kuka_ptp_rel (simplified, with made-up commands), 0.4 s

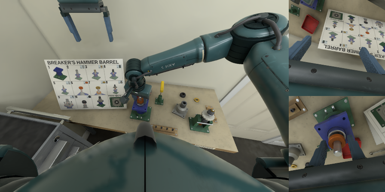R joints 102 6 -112 98 -91 72 -69, 421 23 140, 17 -6 -98, 34 94 0, 46. L joints 130 30 -113 77 -57 97 -138, 499 185 407, 0 0 -100, 0 100 0, 110. Torso joints 400. Base. Head 0 50. Camera 106 0 544, 64 0 -77, 0 -100 0

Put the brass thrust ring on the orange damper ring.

R: PTP_REL {A1 0.38, A2 0.21, A3 0.31, A4 0.21, A5 0.36, A6 0.31, A7 -0.13}
R: GRIP(60.4)
